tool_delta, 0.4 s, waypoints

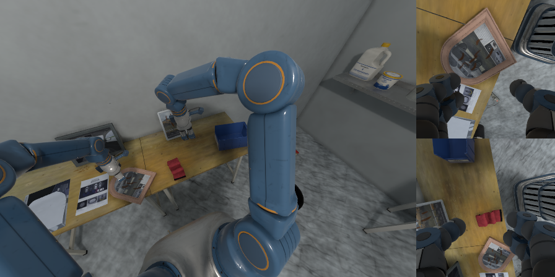R -90 446 445, 15 97 17, 16 15 -98, 51, tips 0 -38 116, 15 36 117, -15 36 117. L -436 618 318, -2 100 4, 72 4 -70, 61, tips 0 43 116, 15 -41 117, -15 -41 117. Camera 838, 0 76 65, 100 0 0

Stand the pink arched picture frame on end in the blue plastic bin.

R437526479509502450492t500503500i500498500m500498500 L456508547501502548497t500498500i500501500m500501500
